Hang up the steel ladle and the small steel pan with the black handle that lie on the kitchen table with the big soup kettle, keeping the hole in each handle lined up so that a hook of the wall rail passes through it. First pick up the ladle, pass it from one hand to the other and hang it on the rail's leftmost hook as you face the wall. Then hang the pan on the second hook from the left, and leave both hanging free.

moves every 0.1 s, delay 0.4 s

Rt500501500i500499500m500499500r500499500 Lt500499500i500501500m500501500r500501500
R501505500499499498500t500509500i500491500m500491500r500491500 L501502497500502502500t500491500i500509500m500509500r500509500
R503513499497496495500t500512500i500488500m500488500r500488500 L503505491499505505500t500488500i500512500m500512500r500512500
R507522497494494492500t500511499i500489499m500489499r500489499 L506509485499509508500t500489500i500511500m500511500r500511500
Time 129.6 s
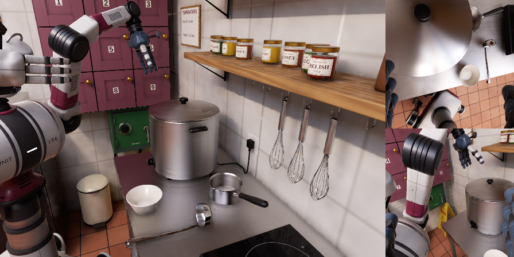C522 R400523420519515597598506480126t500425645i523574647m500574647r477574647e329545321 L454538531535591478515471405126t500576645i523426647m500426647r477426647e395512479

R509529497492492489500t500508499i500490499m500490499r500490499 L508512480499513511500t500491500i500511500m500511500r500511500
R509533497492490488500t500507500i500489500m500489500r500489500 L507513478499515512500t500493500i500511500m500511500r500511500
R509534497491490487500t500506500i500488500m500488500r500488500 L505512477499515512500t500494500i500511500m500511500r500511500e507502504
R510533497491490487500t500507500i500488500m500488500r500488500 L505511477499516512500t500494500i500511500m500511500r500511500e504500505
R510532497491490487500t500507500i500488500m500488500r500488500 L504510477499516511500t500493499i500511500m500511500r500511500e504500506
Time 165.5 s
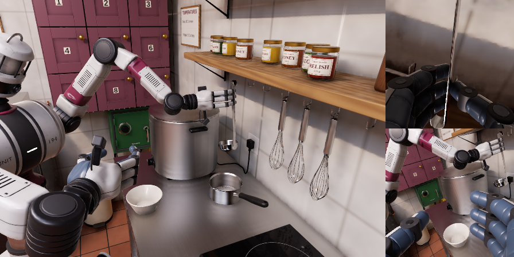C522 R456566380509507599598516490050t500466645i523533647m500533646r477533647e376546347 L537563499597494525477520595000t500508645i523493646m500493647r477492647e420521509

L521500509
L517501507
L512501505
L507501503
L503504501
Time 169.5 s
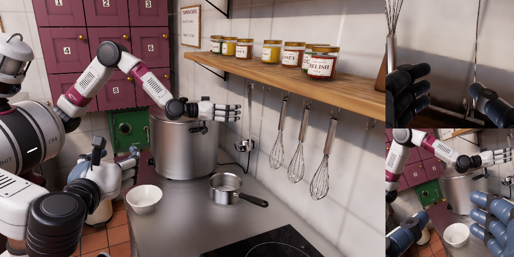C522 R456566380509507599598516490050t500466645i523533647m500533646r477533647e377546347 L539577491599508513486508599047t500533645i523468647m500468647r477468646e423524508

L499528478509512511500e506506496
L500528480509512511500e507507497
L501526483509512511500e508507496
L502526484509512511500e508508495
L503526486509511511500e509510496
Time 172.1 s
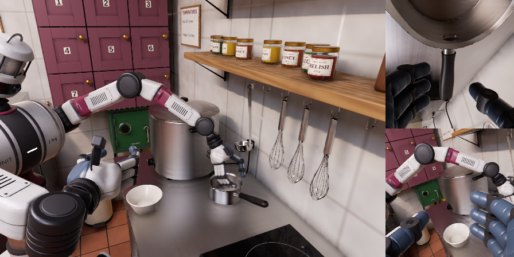C522 R456566380509507599598516490050t500466645i523533647m500533646r477533647e377546347 L541632460550582472576473559046t500533645i523469647m500469647r477468646e442550496

L511521494500499499500t500503501i500499500m500498500
L508516496
L505511497
L502506498
hold
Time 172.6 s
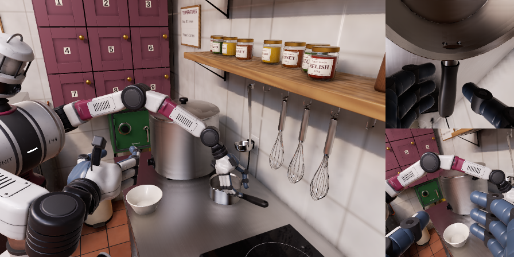C522 R456566380509507599598516490050t500466645i523533647m500533646r477533647e377546347 L546643457551582473576473559031t500524643i523474646m500475646r477474646e447562492

hold
Lt500496500i500504500m500504500r500504500
Lt500495500i500505500m500505500r500505500
Lt500495500m500505500
Lt500495500i500505500m500505500r500505500
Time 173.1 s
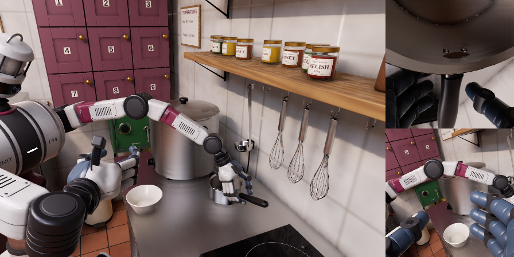C522 R456566380509507599598516490050t500466645i523533647m500533646r477533647e376546347 L548648455551582473575473560039t500529645i523472646m500472647r477472646e448569490

Lt500495500i500505500m500505500r500505500
Lt500495500i500505500m500505500
Lt500495500i500505500m500505500r500505500
Lt500500499i500505500m500505500r500505500
Lt500501500i500505500m500501500r500499500
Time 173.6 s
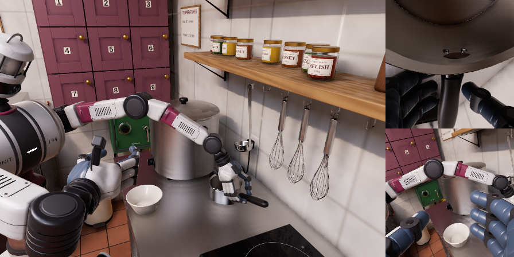C522 R456566380509507599598516490050t500466645i523533647m500533646r477533647e377546347 L548648455551582473575472560028t500523645i523478646m500478647r477478646e448569490

Li500505500r500499500
Lt500494498i500501499m500503499r500503499
Lt500485495i500505498m500508498r500509498
Lt500477490i500510496m500512496r500513496
Lt500475489i500512495m500513495r500513495
Li500512495m500513495r500513495
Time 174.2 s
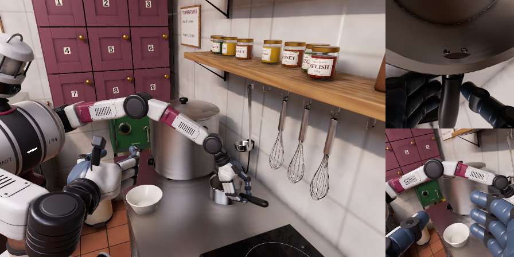C522 R456566380509507599598516490050t500466645i523533647m500533646r477533647e377546347 L548648455551582473575473560023t500523645i523485647m500482647r477481647e448569490

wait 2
L500499500500495500500
L499499500500491500500
L498500498500487500500
L497500496500484501500
L496500496500482501500e489498466
L496500496500482500500
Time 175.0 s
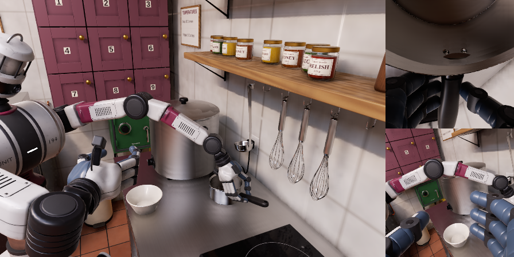C522 R456566380509507599598516490050t500466645i523533647m500533646r477533647e377546347 L548648455551582474575473561019t500520644i523485646m500483647r477483646e448569489

L497499496500482500500
L497499496500482500500
L496499495501483500500
L496499495501485500500
L497499496500488500500
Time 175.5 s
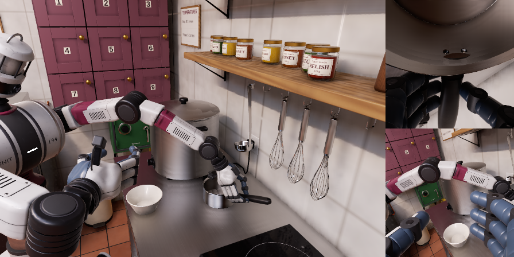C522 R456566380509507599598516490050t500466645i523533647m500533646r477533647e377546347 L547648454557582489553473580019t500520644i523486646m500484646r477483646e444567476

L498500498500491500500t500482493i500509497m500510497r500510497
L499499499t500494498i500503499m500503499r500503499
Lt500501500i500499500m500499500r500499500
Lt500502500i500498500m500498500r500498500
Lt500503500i500497500m500497500r500497500
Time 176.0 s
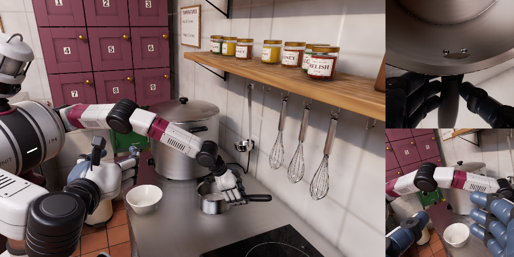C522 R456566380509507599598516490050t500466645i523533647m500533646r477533647e377546347 L545648453557582506529473592019t500520644i523486646m500484646r477483646e439572464

L500500500t500504500i500496500m500496500r500496500
Lt500508500i500490500m500492500r500493500
Lt500505500
hold
hold
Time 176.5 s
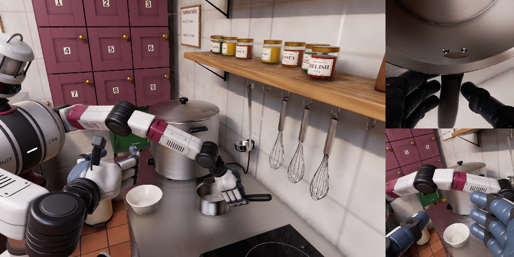C522 R456566380509507599598516490050t500466645i523533647m500533646r477533647e376546347 L545648453557582508525473593025t500523645i523482647m500480647r477480647e439573463

Lt500502500i500497500m500497500r500497500
L500500501497500498500
L500500501494502496500
L500500501491503493500
L501500501488504492500
L501501501487505491500
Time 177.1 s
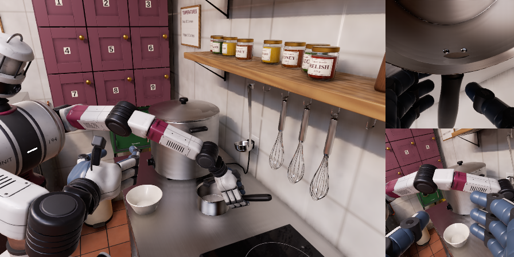C522 R456566380509507599598516490050t500466645i523533647m500533646r477533647e377546347 L545648453557582508525473593038t500529645i523473647m500473647r477473647e439573463

L501501501487505491500
L500500501488504492500
L500499500490504492500
L501500500492504494500
L501500500493503496500
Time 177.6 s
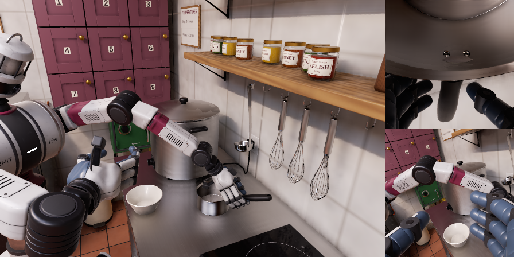C522 R456566380509507599598516490050t500466645i523533647m500533646r477533647e377546347 L546648453567574491528487595042t500530645i523471647m500471647r477471647e440564470

hold
hold
hold
hold
L500502502
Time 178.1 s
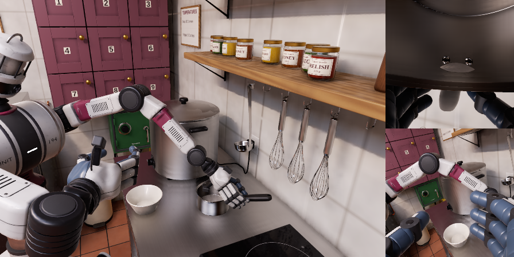C522 R456566380509507599598516490050t500466645i523533647m500533646r477533647e377546347 L546648452574562475533500594042t500530645i523471647m500471647r477471647e446561489

L500503502t500496500i500505500m500505500r500504500
Lt500495500m500506500r500505500
L500501501500500499500t500495500i500505500m500506500r500505500
Lt500495500i500505500m500506500r500505500
L500500500t500495500i500505500m500506500r500505500
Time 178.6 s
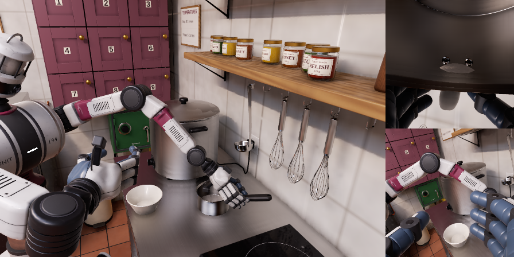C522 R456566380509507599598516490050t500466645i523533647m500533646r477533647e377546347 L546648453574562474533500594042t500530645i523471647m500471647r477471647e446561491

Lt500495500i500505500m500506500r500505500
Lt500495500i500505500m500506500r500505500
Lt500495500i500505500m500501499r500505500
Lt500500499i500505500r500505500
Lt500501500i500505500r500505500
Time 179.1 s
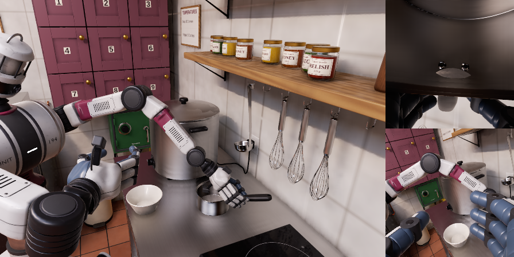C522 R456566380509507599598516490050t500466645i523533647m500533646r477533647e377546347 L546649453574561473533500594027t500524645i523478647m500479647r477478647e446562491

Li500506500r500500499
Li500506500
Li500506500
Li500506500
Li500506499
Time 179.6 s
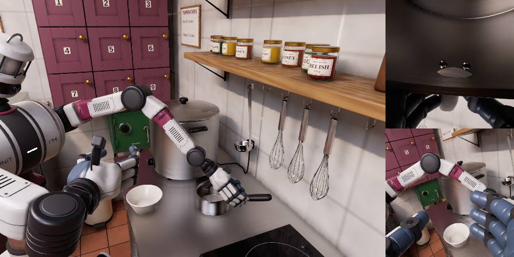C522 R456566380509507599598516490050t500466645i523533647m500533646r477533647e377546347 L546649453574561473533500594023t500522645i523485647m500481647r477483647e446562491

Lt500494499i500503499m500502500r500502500
Lt500485494i500506496m500507498r500506498
Lt500477490i500510494m500511496r500511496
Lt500477489i500511494m500512495r500511496
Li500510496m500513496
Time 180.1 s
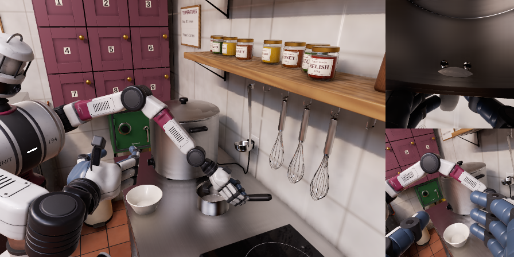C522 R456566380509507599598516490050t500466645i523533647m500533646r477533647e377546347 L546649453574562474533500594023t500522645i523492647m500481646r477483646e446562491

Lr500511496
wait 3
Le499499496
Le499499492
Le498499490
Le498499490
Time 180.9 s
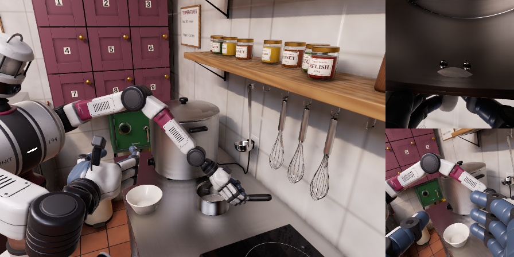C522 R456566380509507599598516490050t500466645i523533647m500533646r477533647e377546347 L546649453574561474533500594019t500519644i523495645m500482646r477484645e446562491

Le498500488
Lt500483494i500505498m500510497r500509498e498501487
Lt500483493i500506497m500511496r500509497e496499486
Lt500480492i500507497m500512496r500511497e496500485
Lt500478490i500508496m500513495r500512496e497502485
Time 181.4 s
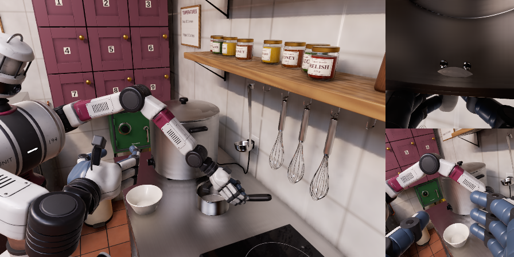C522 R456566380509507599598516490050t500466645i523533647m500533646r477533647e376546347 L546648453574561473534500594019t500519644i523495645m500482646r477484645e445561488

Lt500483493i500505497m500510496r500509497e495502482
Lt500485494i500504498m500510497r500508497e493503478
L500497500t500482493i500506498r500509497
L500492500t500480491i500507497m500512495r500510496
L500486500t500483493i500506497m500511496r500509497
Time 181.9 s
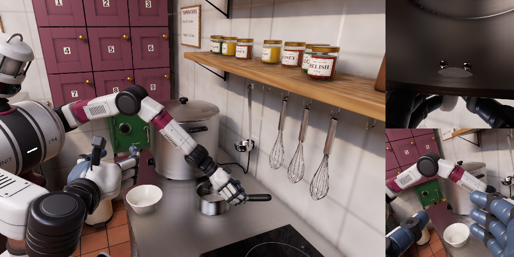C522 R456566380509507599598516490050t500466645i523533647m500533646r477533647e377546347 L546649453574561473534500594019t500519644i523495646m500482646r477484646e444561481

L500482499t500480491i500508496m500512495r500510496
L497478498501499503500t500478490i500510495m500513495r500511496
L494474498502497506500i500511495
L490468499503493509500
L485464499504489511500
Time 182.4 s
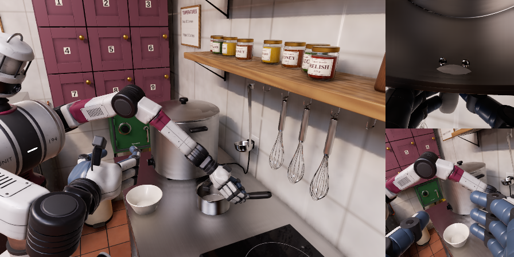C522 R456566380509507599598516490050t500466645i523533647m500533646r477533647e377546347 L546646453574561473534500594019t500519644i523494646m500482646r477485645e442560476

L482460501505486512500e493477524
L481460504504484511500e491479512
L482460510503483508500
L484460515503482505500
L486460519503481501500
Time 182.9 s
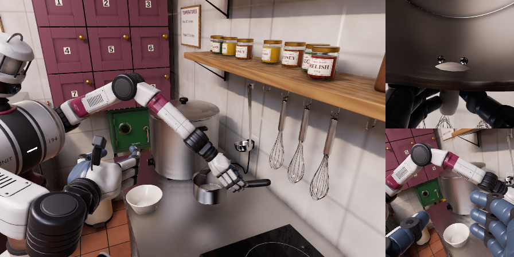C522 R456566380509507599598516490050t500466645i523533647m500533646r477533647e377546347 L544634453571568481526500597019t500519644i523493647m500482646r477485645e440548488

L489460521502481496500
L491460522502483492500
L493459522502485490500
L496458519502488487500
L499457515503490485500
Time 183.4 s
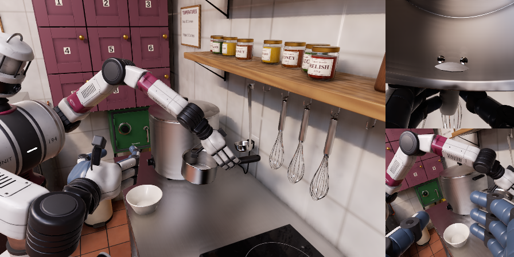C522 R456566380509507599598516490050t500466645i523533647m500533646r477533647e377546347 L534611460564576509492494600019t500519644i523493647m500482646r477485645e432535488

L501460511503493486500e481491484
L501466507502496488500e486493490
L502475504502498491500e490496492
L501483502502499494500e493498493
L500491500501500497500e497499497
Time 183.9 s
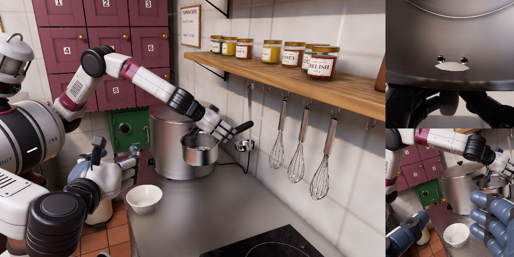C522 R456566380509507599598516490050t500466645i523533647m500533646r477533647e377546347 L532591470574562527468496595019t500519644i523493647m500482646r477485645e418526478

hold
hold
L503491502t500479491i500512494m500514495r500510497
L507481503500501500500
L511471505500502499500
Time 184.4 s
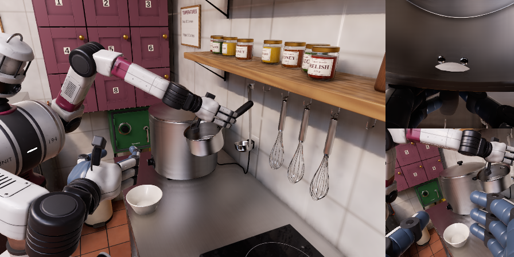C522 R456566380509507599598516490050t500466645i523533647m500533646r477533647e377546347 L533576473583545533463500593019t500519644i523493647m500482646r477485645e413524473

L513466507500502499500
L514469508
L514477507500501500500
L513487505
L510494504
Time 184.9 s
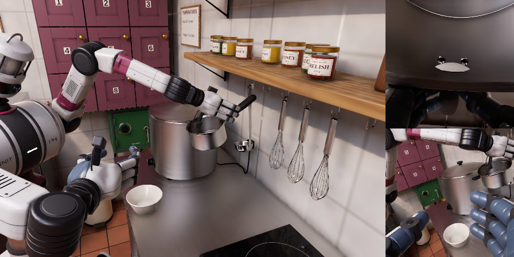C522 R456566380509507599598516490050t500466645i523533647m500533646r477533647e377546347 L536569474584544532464500593019t500519644i523494647m500482646r477485645e414523477

L505499502
L502503501
L501505501
L501506500
L500506500
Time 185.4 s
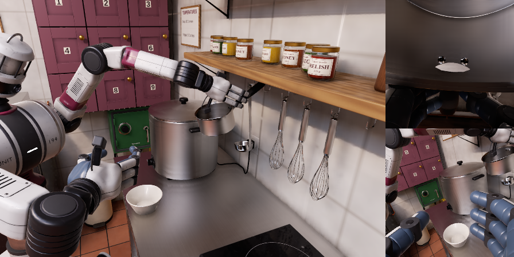C522 R456566380509507599598516490050t500466645i523533647m500533646r477533647e377546347 L544559477585543532465500594019t500519644i523494647m500482646r477485645e419524483

L500506501
L500505501
L501504501
L500502500
hold
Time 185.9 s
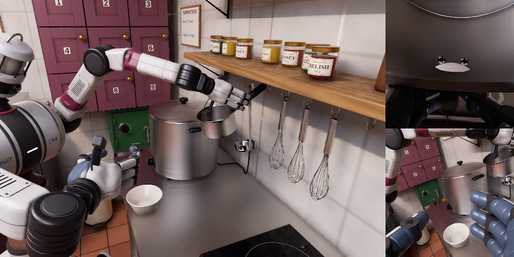C522 R456566380509507599598516490050t500466645i523533647m500533646r477533647e377546347 L545562478585543531465500594019t500519644i523494647m500482646r477485645e420526483

hold
hold
hold
L499500500e502499507
Le504499512
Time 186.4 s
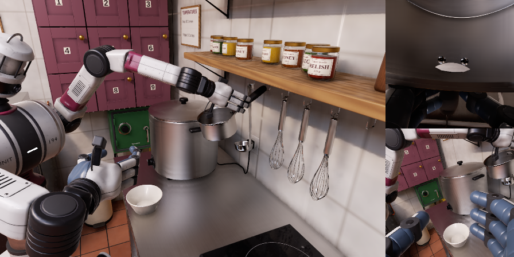C522 R456566380509507599598516490050t500466645i523533647m500533646r477533647e377546347 L545564478585543531465500594019t500519644i523494647m500482646r477485645e421526482

L500500501500500500500e504500511
L504506502503499494500e501504492
L507514503506499487500e498510470
L509517504507500484500e498518457
L510515505507500484500e502525458
L509513505507500485500e507526470
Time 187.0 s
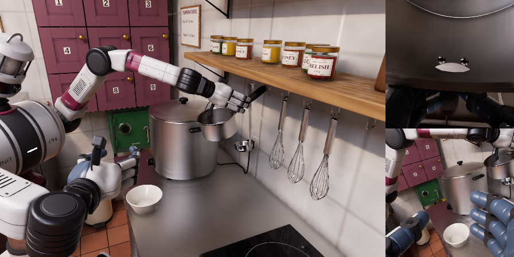C522 R456566380509507599598516490050t500466645i523533647m500533646r477533647e377546347 L546564478585541532465500594019t500519644i523494646m500482646r477485645e421526485

L509511505506500485500e513524486
L510511506506500485500e516524494
L512510506506500486500
L513509506506500485500
L514508506507500484500
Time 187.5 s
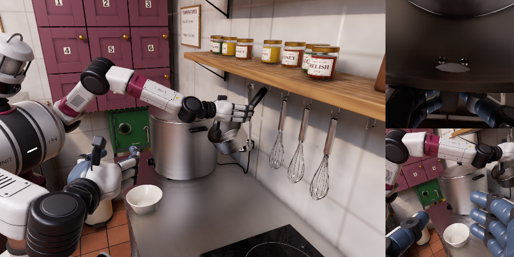C522 R456566380509507599598516490050t500466645i523533647m500533646r477533647e377546347 L551571480593513535465498594019t500519644i523494646m500482646r477485645e422536466

L516507507507500484500
L517506507507500484500
L516505507507501485500
L514504507506500487500
L513502507504500489500
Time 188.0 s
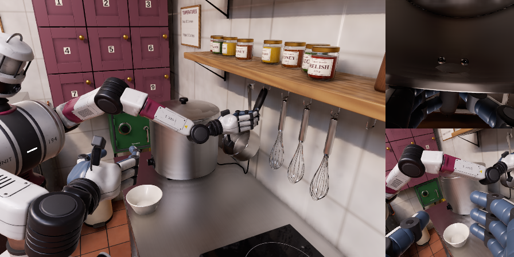C522 R456566380509507599598516490050t500466645i523533647m500533646r477533647e376546347 L558576483591478535464498593019t500519644i523494646m500482646r477485645e432553464

L510502505503500492500m500515494r500510497
L505502503502501496500
L502501500501501499500
hold
hold
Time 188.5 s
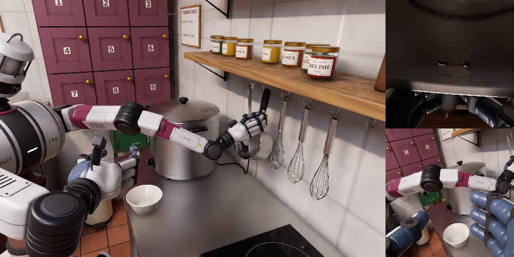C522 R456566380509507599598516490050t500466645i523533647m500533646r477533647e376546347 L566579486582452531463498593019t500519644i523495646m500482646r477484645e443576471

L500501501501500500500t500484494i500508496m500511496r500508498
Lt500495499i500503499m500504499r500503500
Lt500501500i500499500m500499500r500499500
Lt500502500i500498500m500498500r500498500
Lt500503500i500497500m500497500r500496500
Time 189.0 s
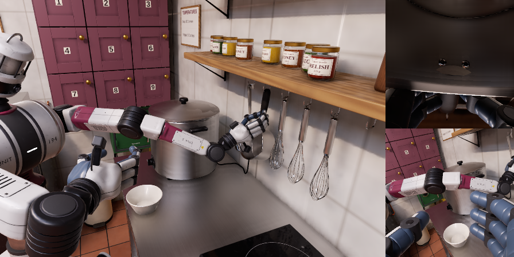C522 R456566380509507599598516490050t500466645i523533647m500533646r477533647e377546347 L567579487581449530464498593019t500519644i523495646m500482646r477484645e445581474

Lt500504499i500496499m500496500r500495500
Lt500510499i500486499m500491500r500488500
Lt500508500i500480500m500493500r500490501
Lt500505501i500484501r500494501
hold
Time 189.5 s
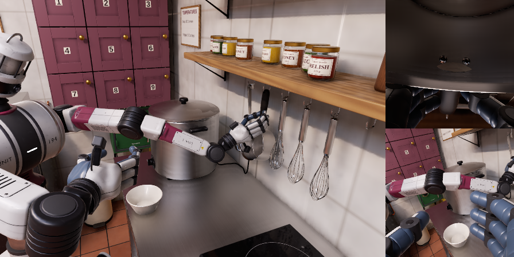C522 R456566380509507599598516490050t500466645i523533647m500533646r477533647e377546347 L567579487580449529464497593025t500522645i523491647m500480646r477482646e445581474

L498500499t500504500i500493500m500495500r500496500
L490500495t500505500i500494500m500495500r500495500
L480500491
L468499486
L460499483
